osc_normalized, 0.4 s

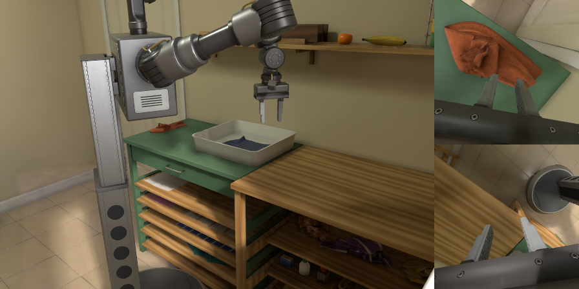R 432 -289 342, 0 0 -100, -98 22 0, 48. L 291 848 107, 17 17 -97, 68 69 24, 31. Base. Camera -150 -1420 704, 30 89 -34, 94 -33 -4

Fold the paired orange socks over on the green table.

[0.000, 0.000, 0.000, 0.000, 0.000, 0.000, 0.12, 0.075, 0.031, -0.014, 0.049, 0.060, -0.082, 0.28, 0.000, 0.000, 0.000]
